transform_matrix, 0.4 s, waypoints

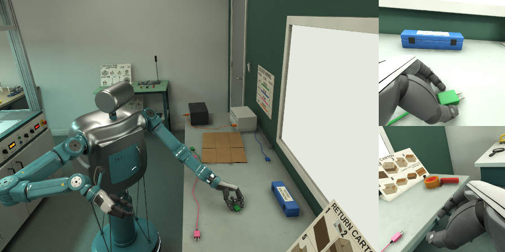R 549 -272 184, 45 69 -57, 84 -54 0, 18, tips 15 23 125, 15 70 126, 6 44 74. L 767 160 13, 60 -37 -71, -53 -85 0, 20, tips 16 -23 125, 15 -72 125, 7 -43 74. Base. Camera 1269 -728 867, -60 70 -39, 77 64 -5
right matrix: 0.310 0.840 0.446 0.549 0.480 -0.543 0.689 -0.272 0.821 0.000 -0.571 0.184; gripper: 0.018; thumb: 0.015 0.023 0.125; index: 0.015 0.070 0.126; middle: 0.006 0.044 0.074
left matrix: 0.598 -0.528 0.603 0.767 -0.376 -0.849 -0.372 0.160 0.708 -0.004 -0.706 0.013; gripper: 0.020; thumb: 0.016 -0.023 0.125; index: 0.015 -0.072 0.125; middle: 0.007 -0.043 0.074
base: 0.000 0.000 0.000

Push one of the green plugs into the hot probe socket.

right matrix: 0.310 0.840 0.446 0.549 0.480 -0.543 0.689 -0.272 0.821 0.000 -0.572 0.183; gripper: 0.007; thumb: 0.015 0.027 0.124; index: 0.015 0.066 0.126; middle: 0.006 0.043 0.074
left matrix: 0.601 -0.527 0.600 0.767 -0.376 -0.850 -0.370 0.160 0.705 -0.004 -0.709 0.010; gripper: 0.010; thumb: 0.016 -0.029 0.125; index: 0.016 -0.066 0.125; middle: 0.006 -0.043 0.074
